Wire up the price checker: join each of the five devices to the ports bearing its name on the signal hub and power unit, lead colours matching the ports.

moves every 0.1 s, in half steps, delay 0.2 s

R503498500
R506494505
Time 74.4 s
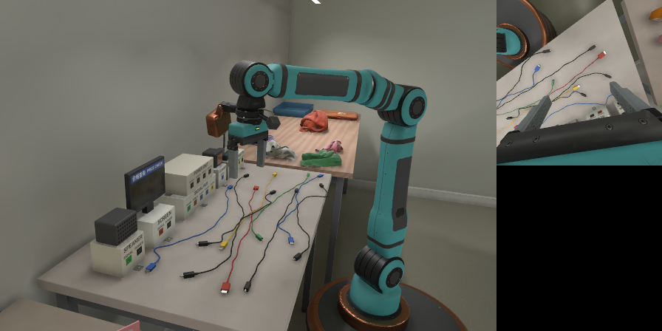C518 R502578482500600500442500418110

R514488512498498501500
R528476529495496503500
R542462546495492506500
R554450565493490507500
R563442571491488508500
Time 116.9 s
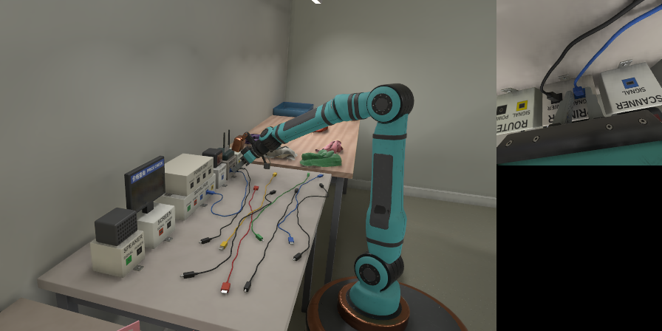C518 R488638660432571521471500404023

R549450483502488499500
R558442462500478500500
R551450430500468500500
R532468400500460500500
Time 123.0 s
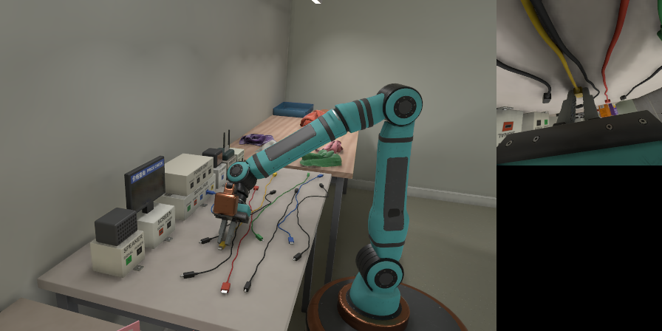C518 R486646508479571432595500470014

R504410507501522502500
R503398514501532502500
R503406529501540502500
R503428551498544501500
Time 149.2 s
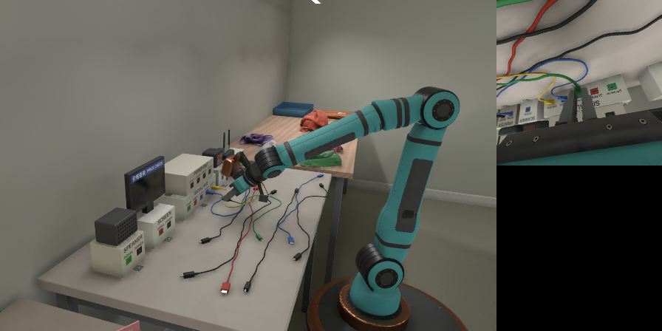C518 R482633562438571533454501411010

R427528487498480501500
R440522505498486501500
R457510510
R473504508501496502500
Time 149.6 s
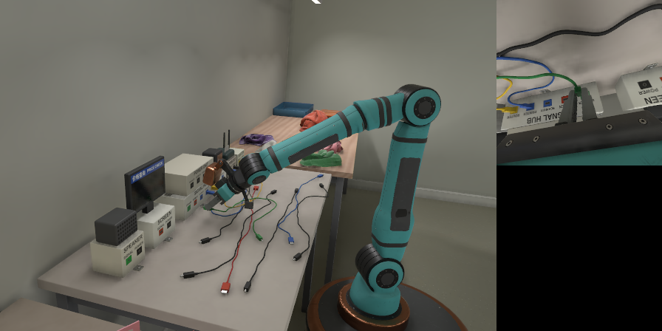C518 R467637553434571523468500405010

R489498505
R497498503
hold
hold
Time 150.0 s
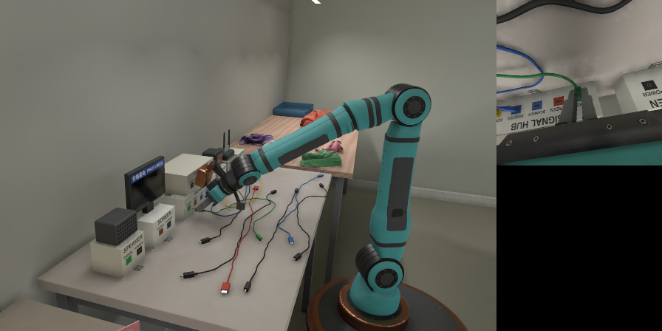C518 R461639555432571520471500404010

hold
hold
hold
R502496501
R503496503
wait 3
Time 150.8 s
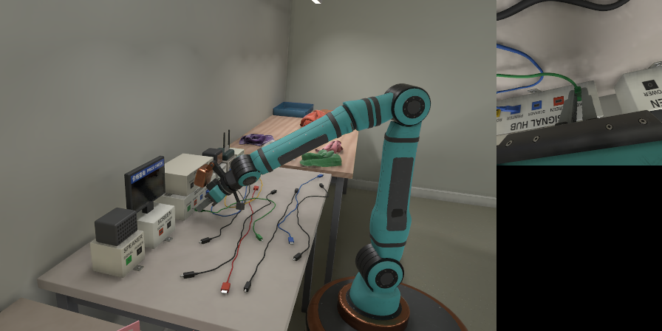C518 R461639555432571520471500404010

hold
R498496501
R494496502
R490498503
R490498503
R490496503
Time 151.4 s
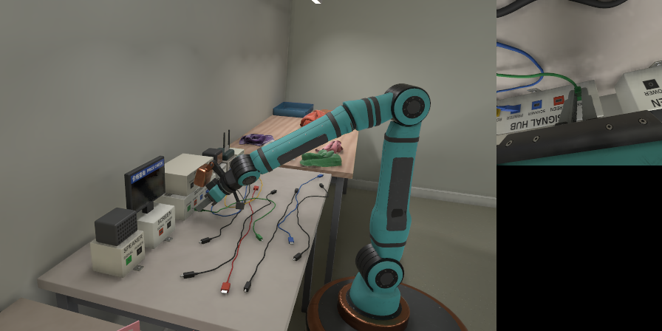C518 R460639555432571520471500404010

R490496503
R489496505
R489498505
R487496506
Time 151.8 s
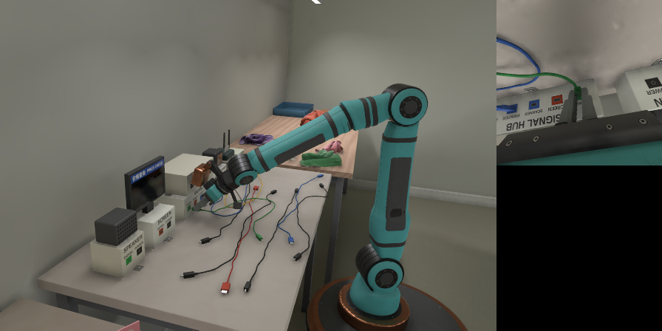C518 R458639556432571520471500404010

R487496506
R487496506
R485496506
R481496508
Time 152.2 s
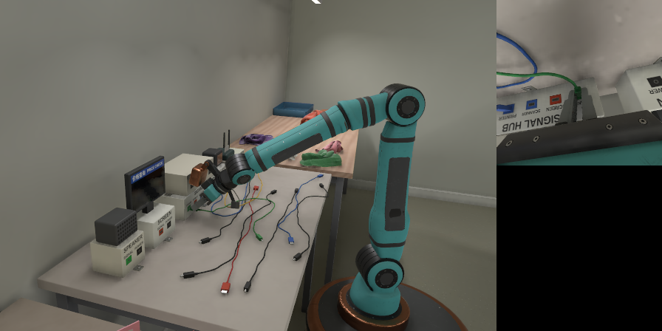C518 R457639556433571520471500404010

R479496508
R483496507
R483496507
hold
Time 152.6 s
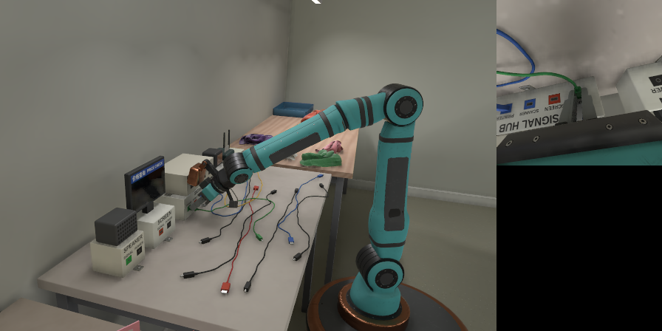C518 R455639556433572520471500404010

R502498501501500502500
hold
hold
hold
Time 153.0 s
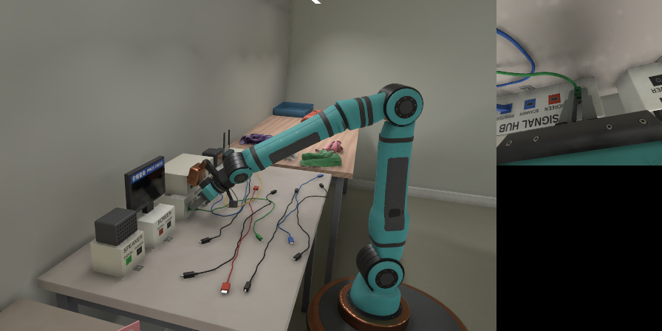C518 R455639556434572520471500404010

hold
hold
R503496503501502504500
hold
R504496501
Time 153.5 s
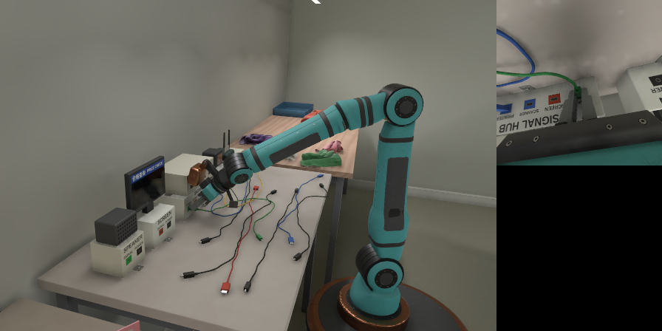C518 R455639556433572520472500404010

hold
hold
R505496503502500499511
hold
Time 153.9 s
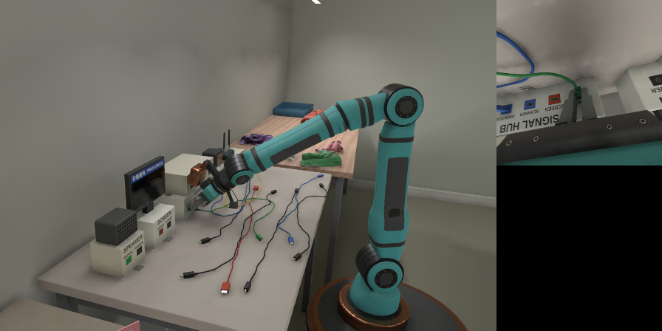C518 R455639556432571520471499404010

hold
hold
R504496499
R510486497
R519476494500496500500
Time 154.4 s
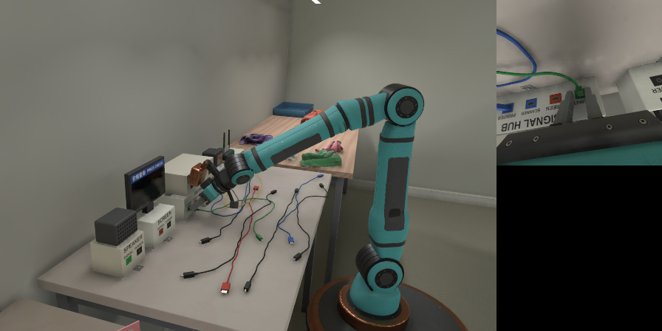C518 R456639557432571520471500404021

R528466489500484500500
R534462488500472500500
R534464489500464500500
R530470489500462500500
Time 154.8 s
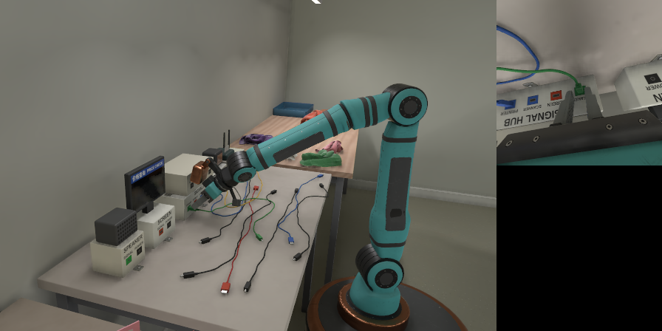C518 R458636556432571519474500403021

R527476490498462500500
R527480489500460500500
R528482489500458500500
R530484487500456500500
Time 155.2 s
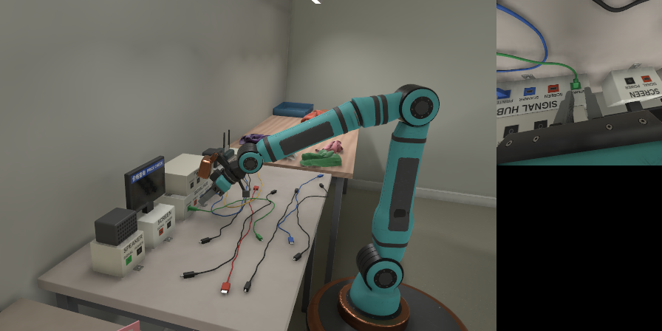C518 R463631554430571503496500400021

R531486485498454500500
R533488483498454500500
R533490481500454502500
R533494481499454502500
